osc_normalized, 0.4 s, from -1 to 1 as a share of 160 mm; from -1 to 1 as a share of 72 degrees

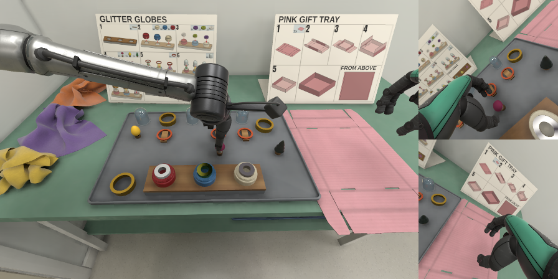R 455 -381 183, 0 0 -100, 99 -14 0, 49, tips 15 15 125, 24 79 126, 6 79 126, -10 41 66, -21 39 59. L 497 -30 82, 0 1 -100, -99 15 0, 49, tips 15 -15 125, 24 -79 125, 6 -79 125, -10 -40 66, -21 -39 59. Base. Head 0 35. Camera 180 -1 417, 68 0 -74, 0 -100 0

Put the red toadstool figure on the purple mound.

[0.000, 0.000, 0.000, 0.000, 0.000, 0.000, -0.04, 0.000, 0.000, 0.000, 0.000, 0.000, 0.000, 0.000, 0.000, 0.000, 0.000, 0.000, 0.000, 0.000, 0.000, 0.000, 0.001, -0.007, -0.006, -0.002, 0.004, -0.004, -0.02, 0.000, 0.000, 0.000, 0.000, 0.000, 0.000, 0.000, 0.000, 0.000, 0.000, 0.000, 0.000, 0.000, 0.000, 0.000, 0.000, 0.000, 0.000, 0.000, 0.000]
